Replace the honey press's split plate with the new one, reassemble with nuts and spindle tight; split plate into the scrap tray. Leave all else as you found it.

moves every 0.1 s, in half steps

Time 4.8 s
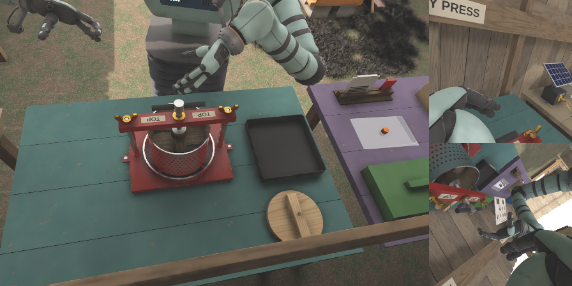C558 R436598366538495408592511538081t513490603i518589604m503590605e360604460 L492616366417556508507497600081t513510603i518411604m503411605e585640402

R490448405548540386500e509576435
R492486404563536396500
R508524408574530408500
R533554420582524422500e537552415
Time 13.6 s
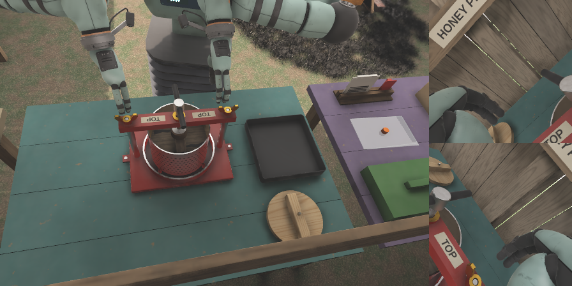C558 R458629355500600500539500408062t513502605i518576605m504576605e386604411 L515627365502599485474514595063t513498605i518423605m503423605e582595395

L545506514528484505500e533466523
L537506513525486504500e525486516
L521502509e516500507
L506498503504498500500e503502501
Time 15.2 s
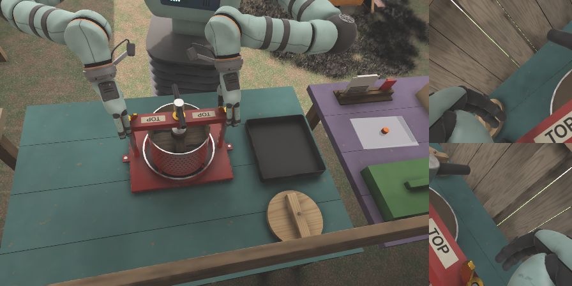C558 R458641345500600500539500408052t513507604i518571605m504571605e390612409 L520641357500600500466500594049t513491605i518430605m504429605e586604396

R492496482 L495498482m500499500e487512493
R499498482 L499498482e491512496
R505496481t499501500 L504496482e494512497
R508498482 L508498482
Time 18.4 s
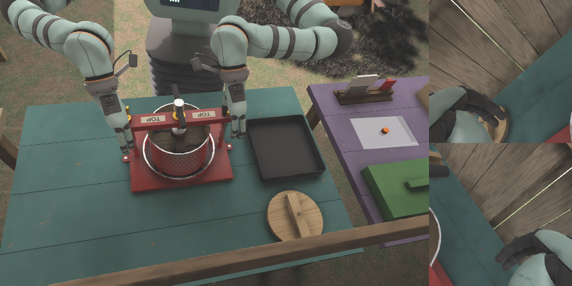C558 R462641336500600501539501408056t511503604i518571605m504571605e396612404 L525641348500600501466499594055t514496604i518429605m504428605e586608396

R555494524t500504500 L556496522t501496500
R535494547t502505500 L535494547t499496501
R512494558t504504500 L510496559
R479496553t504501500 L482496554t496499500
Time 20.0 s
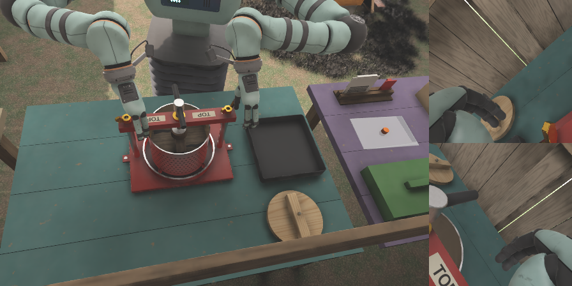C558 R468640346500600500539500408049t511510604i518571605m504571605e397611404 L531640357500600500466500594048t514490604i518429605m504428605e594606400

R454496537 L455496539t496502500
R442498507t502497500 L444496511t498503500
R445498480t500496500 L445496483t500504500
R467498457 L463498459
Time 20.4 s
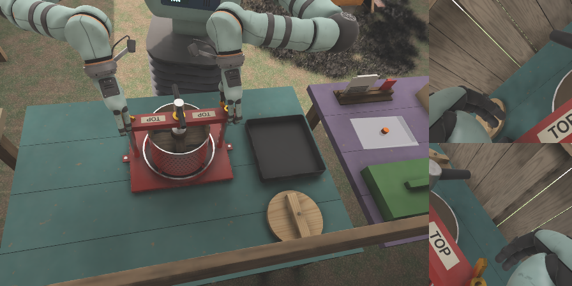C558 R458640345500600500539500408052t516507604i518571605m504571605e389611409 L520640358500600500466500594052t509493604i518429605m504428605e586603396

R492498445t497497500 L490498446t503502500e474528487
R524498452t496500500 L524498452e503530501
R547496469 L546498467t503498501e525524511
R556494498t498504500 L557496495t502497501e539512520
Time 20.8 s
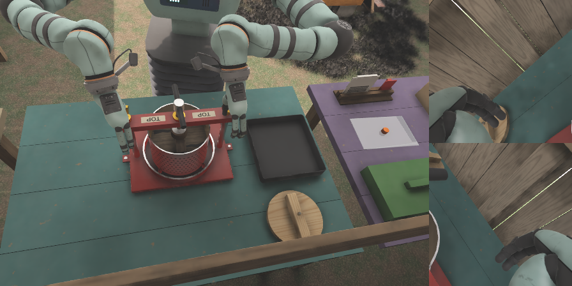C558 R463640336500600500539500408056t511503604i518571605m504571605e397611404 L525640348500600501466499594055t514496604i518429605m504428605e586608396

R554496527t500505501 L555496524t500496501e543504524
R535494549t502505501 L535496547t498496500
R508496560t504503501 L510496559
R478496551t504500500 L479496553t496499500
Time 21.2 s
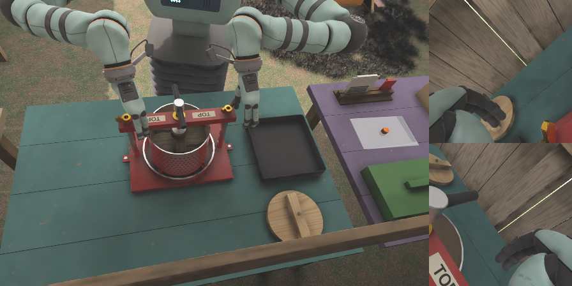C558 R468640346500600500539500408048t511511605i518571605m504571605e397610404 L531640358500600500466500594049t514490605i518429605m504428605e594606400

R455496534t504498500 L456496536t497502500
R446498505t502497500 L445496508
R447498479t500496500 L446496482t500503500
R466498468t498496500 L467496470t501503500
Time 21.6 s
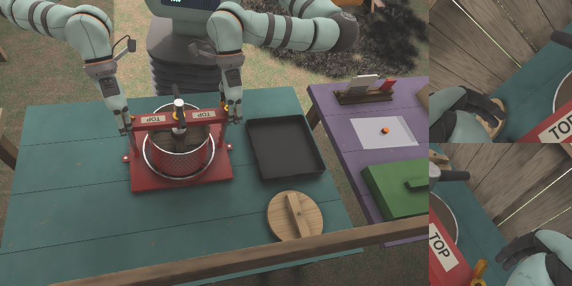C558 R458639346500600500539500408052t517507605i518571605m504571605e390610409 L520639358500600500466500594052t510493605i518429605m504428605e586603396

R490498469t496497499 L488498470t503502500e481520490
R501498481 L499498482
Rt496501499 Lt504499500
Rt499501500 Lt502498500
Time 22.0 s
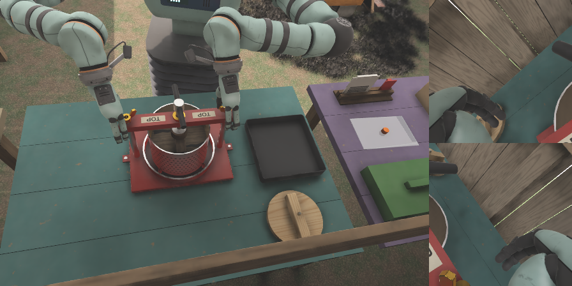C558 R457640342500600500539500408053t512506604i518571605m504571605e391611408 L520640354500600500466500594053t513494605i518429605m504428605e584605395

Lt500498500
hold
Rt500501500
R502498508t500506500i500495500m500495500 L502500508t500495500i500505500m500505500
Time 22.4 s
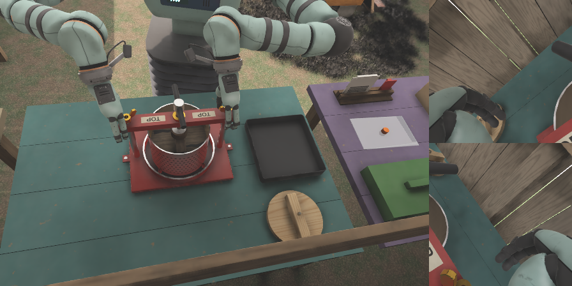C558 R457640342500600500539500408052t513507604i518571605m504571605e391611408 L520639354500600500466500594052t513493605i518429605m504428605e584605395

R504502523 L506502522
R510504534t500506500i500495500m500495500 L509504532i500505500m500505500
R518504536t500505500i500495500m500495500 L514504533t500496500i500505500m500505500
R518504531t500504500i500495500m500495500 L513504527t500496500i500505500m500505500
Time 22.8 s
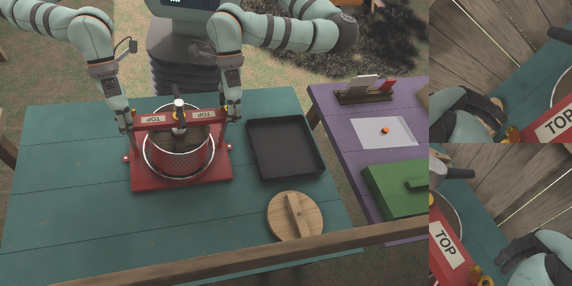C558 R460641349500600499539500408039t513513604i518565605m504564605e389611409 L522641360500600500466500594040t513488605i518435605m504435605e587604396

R509502520t500504500i500495500m500495500 L505504518500498500500t500496500i500505500m500505500
R500502509t500504500i500495500m500495500 L499502510t500496500i500505500m500505500
Ri500495500m500495500 Lt500496500i500505500m500505500
Rt500504500i500495500m500495500 Lt500496500i500505500m500505500
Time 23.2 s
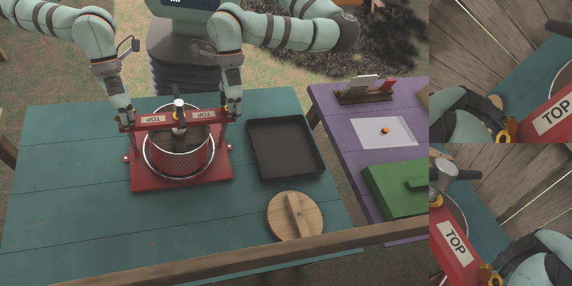C558 R460642350500600500539500408029t513517604i518559605m504558605e388611410 L522642362500600500465500594029t513483605i518442605m504441605e588603397

Rt500504500i500495500m500495500 Lt500495500i500505500m500505500
Rt500504500i500495500m500495500 L502496503t500495500i500505500m500505500
Rt500504500i500495500m500495500 Lt500495500i500505500m500505500
Rt500504500i500495500m500495500 Lt500495500i500505500m500505500
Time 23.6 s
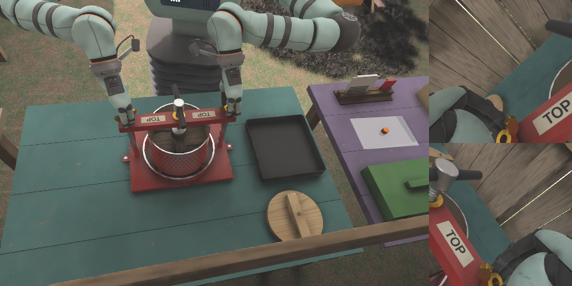C558 R460642350500600500539500408018t513522604i518553605m504552606e388611410 L522642362500600500465500594018t513478605i518447605m504447606e588603397

Rt500504500i500495500m500494500 Lt500495500i500505500m500505500
R499496503500490500500t500502500i500495500m500497500 L499498503500494500500t500497500i500506500m500501500
R499496503500476500500t500501500i500498500m500499499 L499496503500484500500t500495499i500503499m500502499
R499496503500468500500t500508498i500496498m500497498 L499496503500476500500t500489496i500506497m500504497
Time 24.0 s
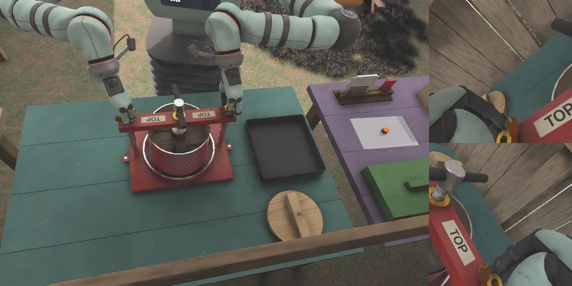C558 R460642350500600500549500413016t513522605i518550606m504550606e388612410 L522642362500600500458500591014t513476605i518450606m504448606e586601396

R499496503499464498500t501515496i500492497m500495498 L499496503499472498500t501484495i499509496m500506497
R499496503499462498500t501516495i499491496m500494497 L501496502499472498500t501488496i499507497m500505498e475452496
R499496503500464500500t500513496i499493497m500495498 L501496502500472500500i499507498m500506498e474448499
R499490503500470500500t500514496i499492497 L502488503500478500500e476450502
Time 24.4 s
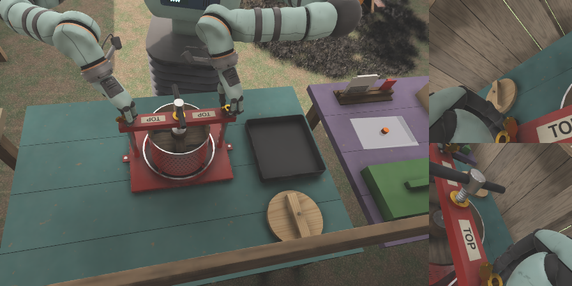C558 R460641350501600500571500429013t514524604i517549605m503550605e387615411 L522642362501600500440501580012t514474604i517450605m503448605e581591395

R499478503500480500500t500516495i500490496m500494497 L500478504500486500500t500489497i500508497e486458503
R491476509500494500500t500514496i500491497m500495498 L507476512500496500500e503470510
R473478517500508500500t500511497i500493498e481492515 L522478527500508500500e527478519
R456482524500520500500i499494498e465490531 L535482542500520500500
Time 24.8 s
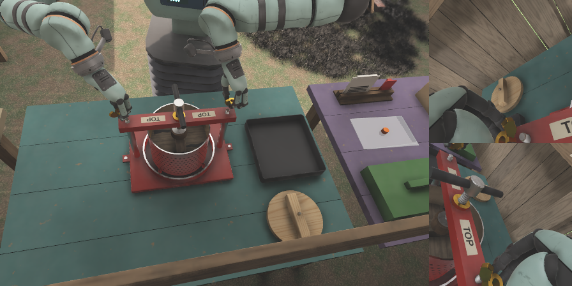C558 R456637352501600500572499430013t513524604i518549605m503550605e385613413 L525638365500600499441501580011t513474604i518453604m503449605e582583398

R446492530501530502500e458490540 L546492554500528500500t500488496m501507497
R442502532501534502500t500512496i499493497m501495498 L547506556500532500500t501486496
R448520529500534500500t500514496i499492497 L545528551502532499500t501484495i499507498m501508497
R461544520500532500500t500516495i499491496m501494497 L531554535502528499500i499508497
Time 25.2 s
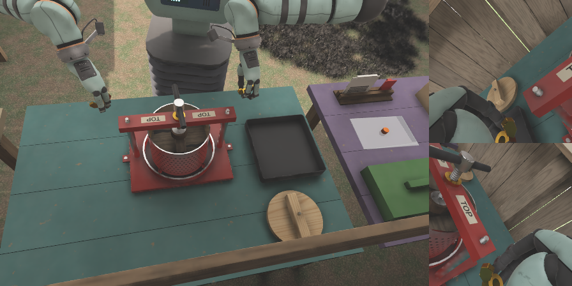C558 R444640358501600499552499415013t513524604i518549605m503550605e376611423 L534642376500600499461501592010t513473604i518453605m503448606e597587406

R479574512501526502500t500511497i500494498m500495498 L514578517500522500500t501484494i499509497m501509496
R493592504500520500500i500494498 L505592504500518500500t501487496i499507498e520590498
R501596502500518500500 L500596500502514499500t500488497i499506498m500508497e514592497
R501596502500516500500m501495498 L498596501500514500500t501486496e508586502
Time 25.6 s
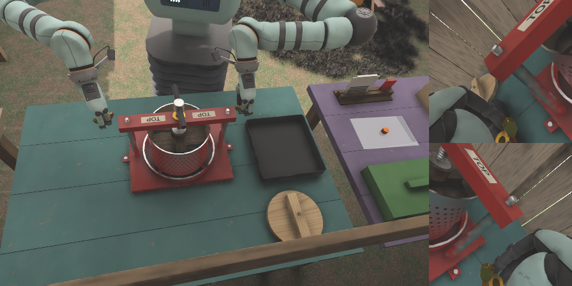C558 R442661359500600500538500407013t513524604i518549605m503550606e374620426 L535662377501600500474500596011t513474604i518453605m503449606e602605407

R503596505500516500500t501513496i499493497 L499592503500514500500t501484495i499508497m500509497
R503594505500516500500t501515495i499492497m501494497 L500590504500514500500t501483494m501509496
R502592503500516500500t501517495i499491497m500493497 L499588503498514501500t501482494i499510497m501511496
R501578502500514500500 L501576502498512501500i499510496
